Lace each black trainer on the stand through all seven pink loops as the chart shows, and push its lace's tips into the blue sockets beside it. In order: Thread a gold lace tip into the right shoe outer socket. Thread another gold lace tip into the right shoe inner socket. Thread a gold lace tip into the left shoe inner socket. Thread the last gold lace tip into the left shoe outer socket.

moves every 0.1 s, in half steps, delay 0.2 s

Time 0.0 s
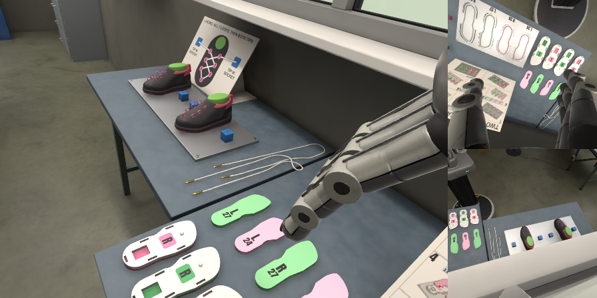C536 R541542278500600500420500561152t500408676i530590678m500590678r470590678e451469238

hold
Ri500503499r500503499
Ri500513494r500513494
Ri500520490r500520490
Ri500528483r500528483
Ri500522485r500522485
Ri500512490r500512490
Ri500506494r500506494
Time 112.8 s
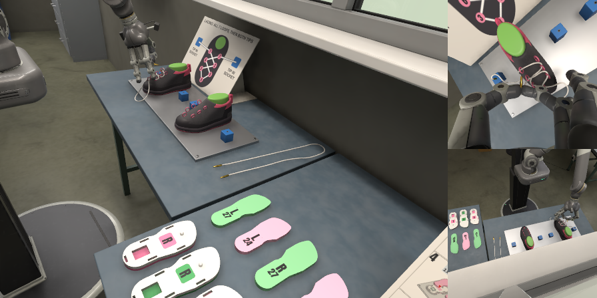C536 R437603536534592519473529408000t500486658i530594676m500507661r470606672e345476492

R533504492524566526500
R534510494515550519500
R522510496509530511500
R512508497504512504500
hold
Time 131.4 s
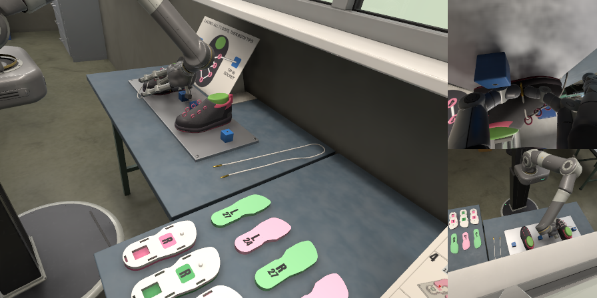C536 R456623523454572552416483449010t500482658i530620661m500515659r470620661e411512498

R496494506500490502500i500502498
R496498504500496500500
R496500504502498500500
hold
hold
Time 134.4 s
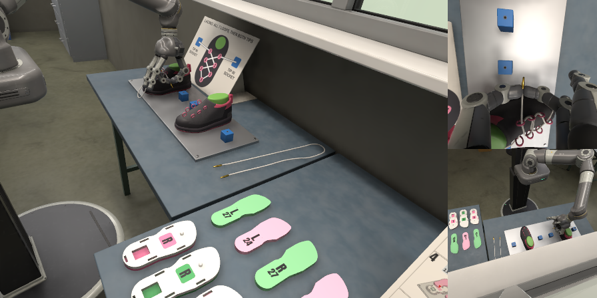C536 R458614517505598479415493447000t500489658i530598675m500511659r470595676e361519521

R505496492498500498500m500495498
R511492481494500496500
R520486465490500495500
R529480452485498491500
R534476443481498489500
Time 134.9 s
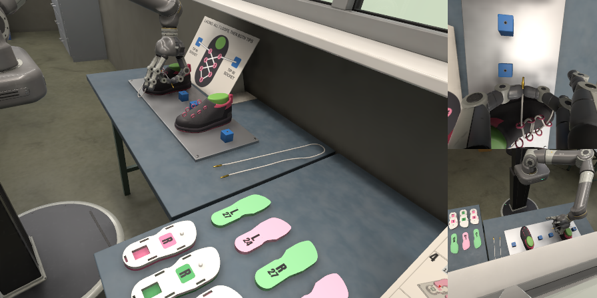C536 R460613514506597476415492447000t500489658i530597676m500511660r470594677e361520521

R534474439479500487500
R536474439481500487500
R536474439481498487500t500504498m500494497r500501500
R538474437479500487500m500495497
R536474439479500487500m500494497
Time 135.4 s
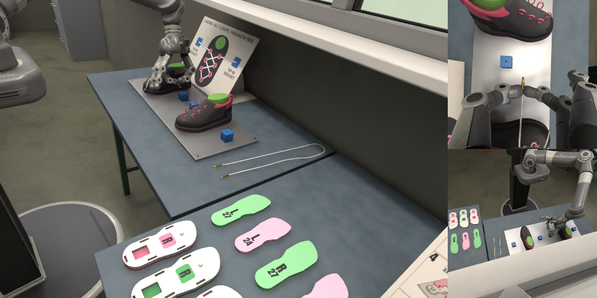C536 R470606498517590460415493448000t500489658i530597676m500511660r470594677e361524522

R536474439479498487500
R536474439481500487500
R536474439481500487500
R534476441481498489500
R523482458491500493500
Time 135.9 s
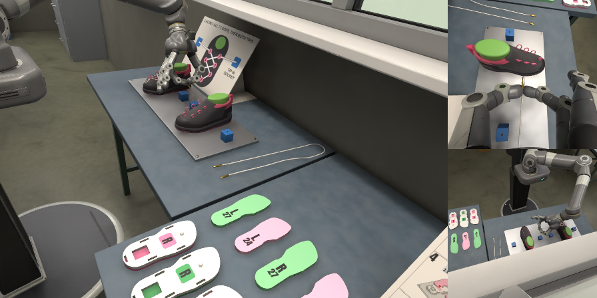C536 R480598480527579444414493449000t500489658i530597676m500511660r470595676e364532524

R509490479506502498500
R488502507525502506500
R470514532541504515500
R461520549552506520500
R458522555556506522500t500505497m500493496
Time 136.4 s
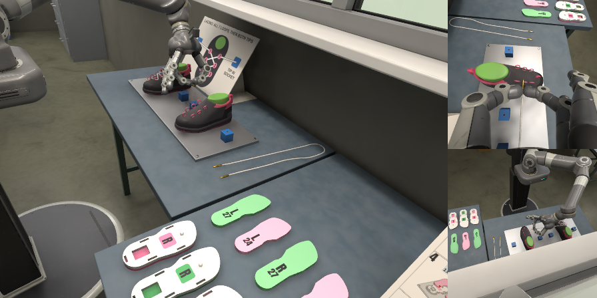C536 R482596475526582450414496449000t500489658i530597676m500511660r470595676e367523521

R456522557558506524500t500506496m500491495
R456522557558506526500m500490495
R456522557558506526500t500507496m500489494
R458524557558506526500t500508495m500488493
R470524556554506524500
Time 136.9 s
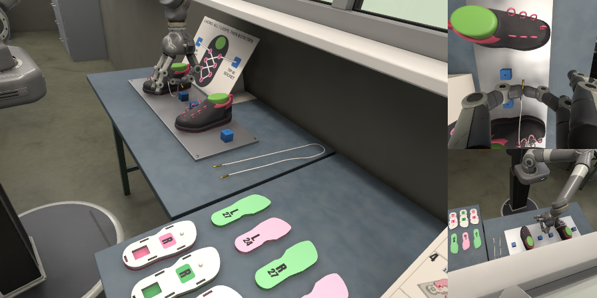C536 R470603491504600498411503455000t500489658i530597676m500511660r470595676e377498508

R488522555548504523500
R512522553537504519500
R532522552527502514500
R535522546521502511500
R529522536515502507500
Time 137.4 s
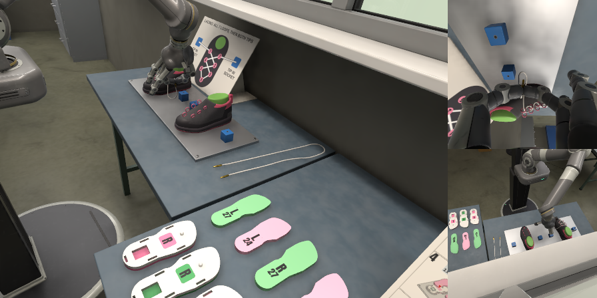C536 R466610507485591539408502460000t500489658i530597676m500511660r470595676e396496499

R518518521508502503500
R507512512504500502500i500499500m500489494r500499500
R500506506t500507496m500490495
Rt500504497i500499500m500494497r500499500
Ri500498501
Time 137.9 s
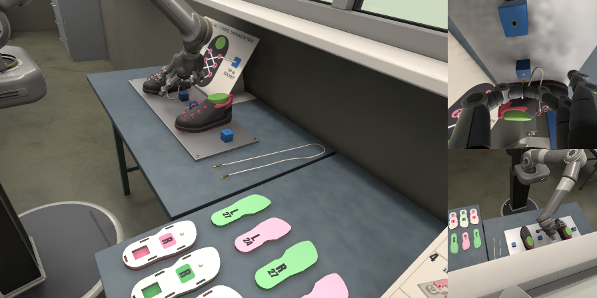C536 R471614515481586547408501461000t500489658i530596676m500511660r470594677e403501498

hold
Ri500499500r500501500
R500502500
R500506500502502498500e498508506
R498510502
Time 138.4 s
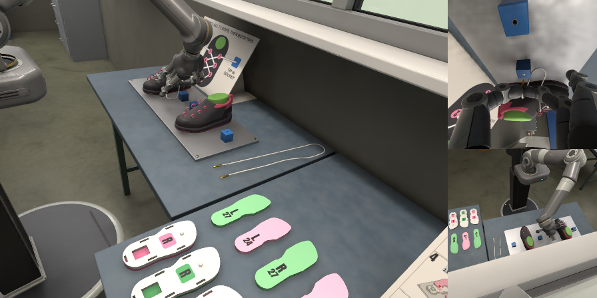C536 R471614515481586547408501461000t500489658i530594677m500511660r470594676e403501498

R496514504
R496512506
R497508508
R496506504
R500508500
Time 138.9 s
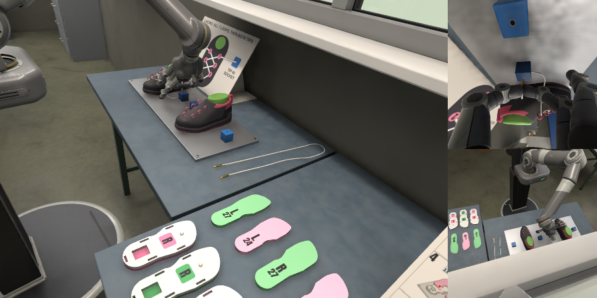C536 R471617516482586548408502462000t500489658i530594676m500511660r470595677e402503500

R502508494510500505500
R503506490529500512500
R507502487537500513500
R505502486531500512500t500505497m500492496
R501502488521500509500t500506496m500491495
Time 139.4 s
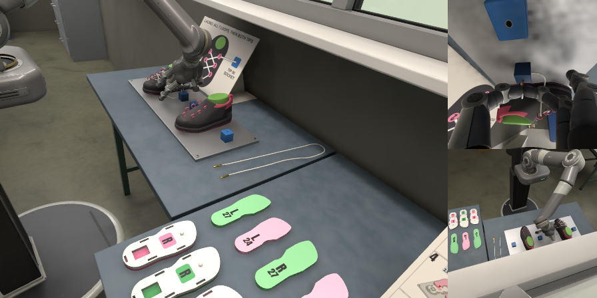C536 R471619515478578559407502462000t500489658i530594676m500511660r470595677e412505492

R499502490510500505500t500507496m500490494
R499502492t500508495m500489493
Rt500507496m500490494
Rt500504498i500499500m500494497r500499500
Rt500505497m500492496
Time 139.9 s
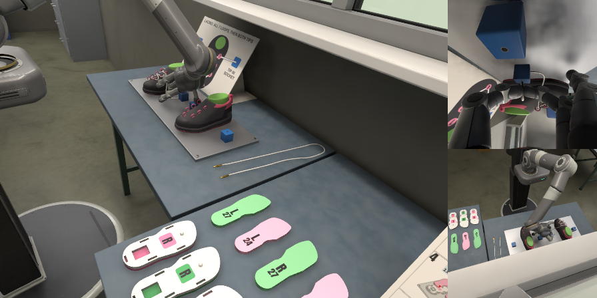C536 R471619513474568569407502462000t500489658i530594676m500511660r470595677e419506487

Rt500506497i500501500m500491495
Ri500501500m500492495r500501500
Rm500491495
R500502500t500507496m500489494
Rt500508495m500487492
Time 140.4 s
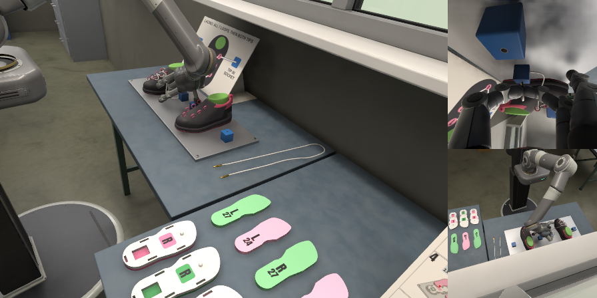C536 R471619513474568568407502462000t500489658i530595676m500511660r470594677e419506487

R500504500t500510494m500485491
R500506500t500511493m500483489
R500506500t500512492m500481488
R498508500t500513492m500480487
R498510500
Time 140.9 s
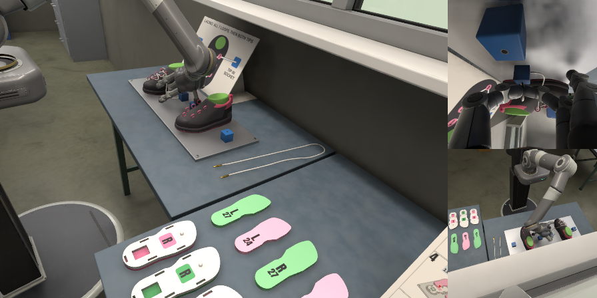C536 R471619513474568569407502462000t500489658i530595676m500511660r470595677e419507487

R498514500
R498514500
R498514500
hold
R498510498
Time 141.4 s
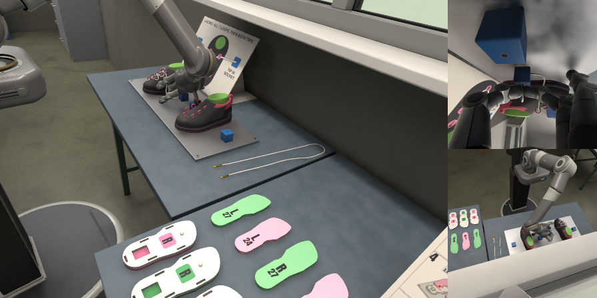C536 R471620513474568569407502463000t500489658i530595676m500511660r470595677e419508487

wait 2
R498506498t500507496m500490494
R498502498t500500501m500499500
Rt500498500m500501500
R498500500t500497500m500503500
R498496500t500496500m500505500
R500490500t500492500i500509496m500506500r500509496
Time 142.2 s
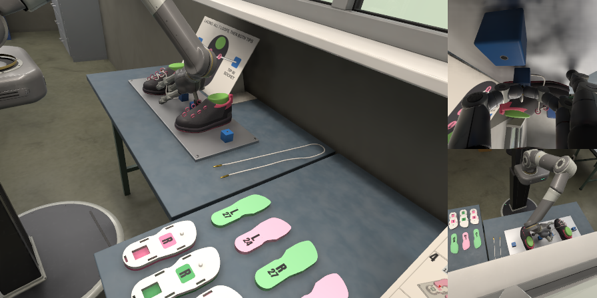C536 R471621513474568568407502462000t500488658i530595676m500511660r470595677e419507487

R500488500t500494500i500519490m500504500r500517491
R498490500i500523486r500517490
R500494502i500519487r500514491
Rr500512491
R500500500i500507494r500511491
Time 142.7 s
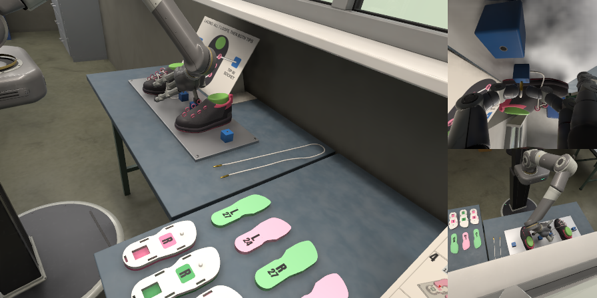C536 R471618513474568568407502462012t500481658i530617664m500517660r470612667e418506487

Rr500506495
Rt500505500i500503497m500496500r500506494
R500502500m500495500
R500504500i500503497
Rt500504500m500495500
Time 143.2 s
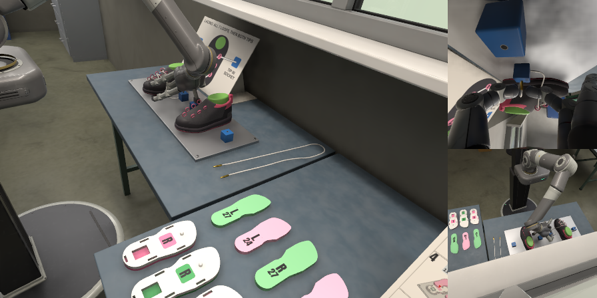C536 R471619513474568568407502462007t500484658i530622660m500514660r470620661e418506487

Rt500504500m500495500
Rt500504500m500495500
Rt500504500
Rt500502498i500503497m500495497r500505496
R500502500t500507494i500499500m500488491r500501499
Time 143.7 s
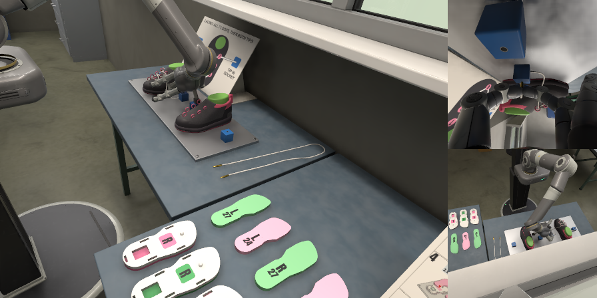C536 R471619513474568569407502462000t500488659i530621660m500509661r470619662e419506487

R500504500t500511491i500496503m500481486r500497502
R500506500i500493505r500493506
R500508500t500513492i500495504m500480487r500493505
R500510500i500497502r500496503
R500510500i500499500r500497502
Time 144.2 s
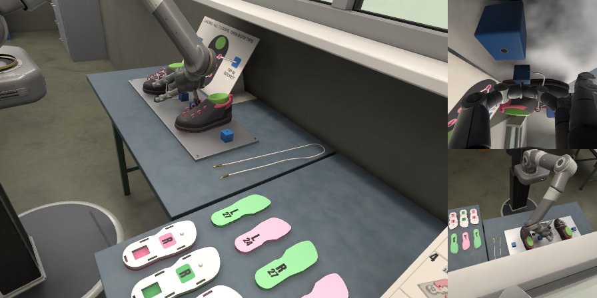C536 R471620513474568569407502462000t500488658i530610669m500509660r470612667e419507487

R498512498i500499501r500495503
Ri500496502r500497502
Ri500494503r500497502
Rt500513491i500496502r500496502
Ri500495503r500498501
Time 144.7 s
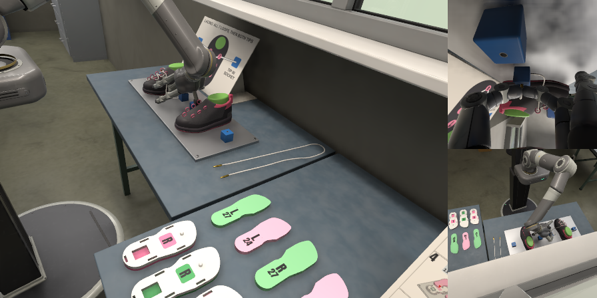C536 R471620513474568569407503462000t500488658i530605672m500509660r470607671e419507487

R500506500t500510494i500496502m500485491
R500504500t500503498i500499500m500494497r500502499
R498500500t500499500i500502499m500501500r500502499
Rt500497500m500502500
R500498500t500496500i500502499m500504500
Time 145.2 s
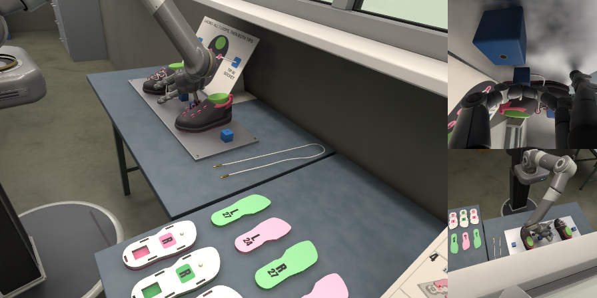C536 R471621513474568569407502462000t500487658i530602673m500509660r470606671e419507487

R502494498494502498500t500494500i500508495m500508500r500507495
R504490494486504495500i500514491r500511492
R503480488471508492500i500515490r500511492
R508468475459512491500i500512491r500511491e423474552
R513452461449518490500i500507494r500508493
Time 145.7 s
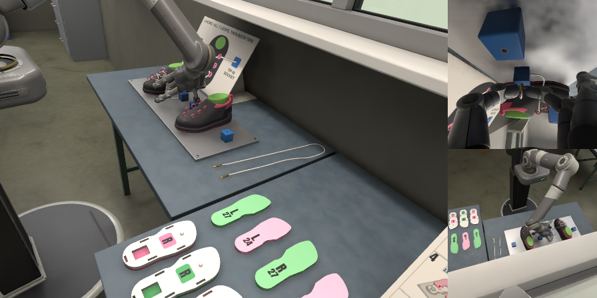C536 R472619511478577561406501466012t500481658i530616665m500517660r470616665e413504492

R519442451443524488500i500505495r500506495
R520436446443528484500i500504496
R522436442445532482500i500505496
R526444436453532483500i500505496
R529456426465530488500i500505496
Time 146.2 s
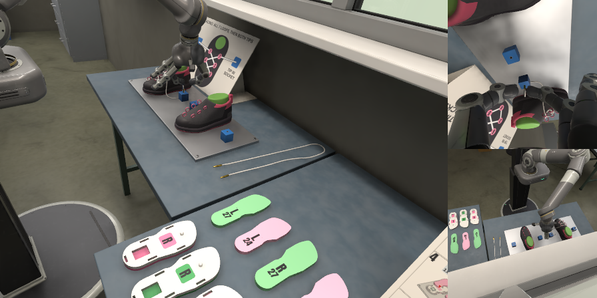C536 R477603497499598518401502489013t500481658i530621661m500517660r470625657e388501506

R536478409484526497500i500501499
R543494395502524504500
R546504384513524509500
R544510383519522513500
R544510387519522513500
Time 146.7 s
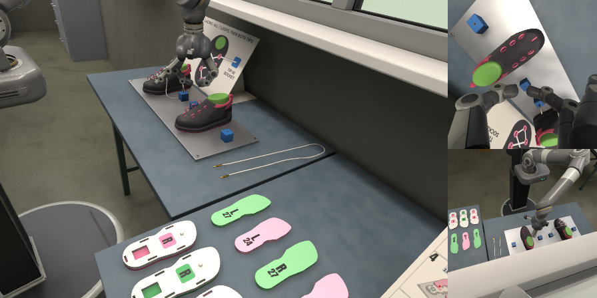C536 R488598470503600508401502515013t500481658i530624657m500517660r470624657e398502502

R544508389517522513500
R542514391515520511500
R541522395513520509500
R535534407505520508500e570544437
R531548422496518502500
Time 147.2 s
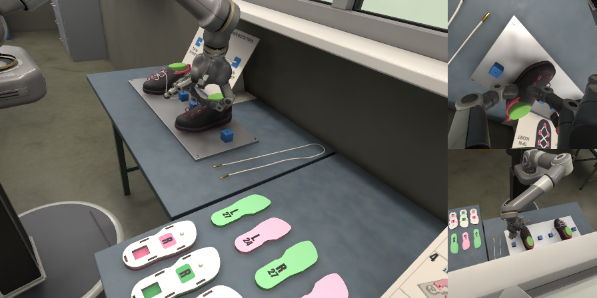C536 R500602440494597523407486533013t500481658i530624657m500517660r470624657e426505477

R527560432490516499500
R525564434488514495500
R524562436486514495500
R522558442486512495500
R517544457490510495500
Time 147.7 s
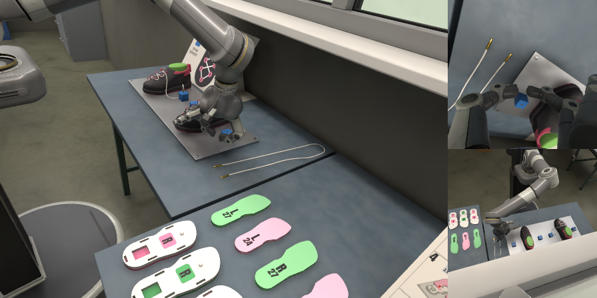C536 R507618419496599517413488548013t500481658i530624657m500517660r470624657e438521469

R512528473494506494500
R505514488496504496500
hold
hold
hold
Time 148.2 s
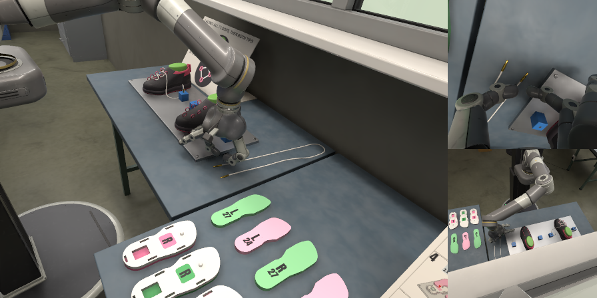C536 R510625412499599512416493554013t500481658i530624657m500517660r470624657e441527467

R502506500
R502514502
R502524502498498500500
R504528502
R504526502
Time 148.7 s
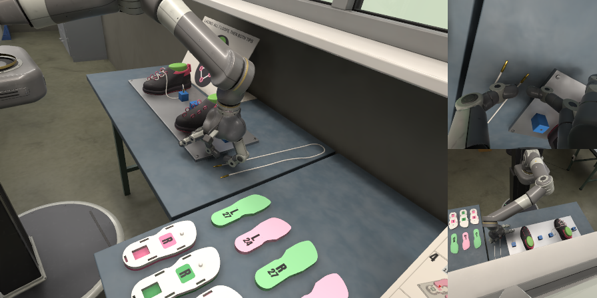C536 R511628413499599511416493553013t500481658i530624657m500517660r470624657e441529468

R502520502
R500510502
R500504502
R500502500
hold
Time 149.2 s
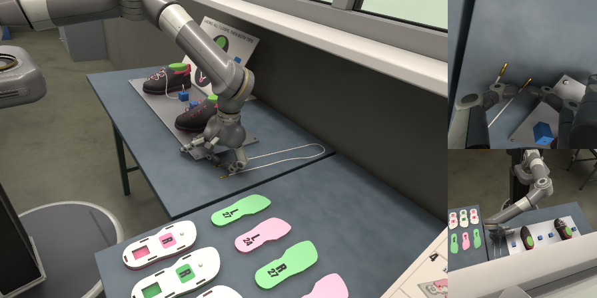C536 R511633413499599511415494553013t500481658i530624657m500517660r470624657e442532467

hold
Rt500505500m500495500
R500502498
Rm500495500
Rt500504500m500495500
R498502500t500503500m500495500
Rt500503500m500495500
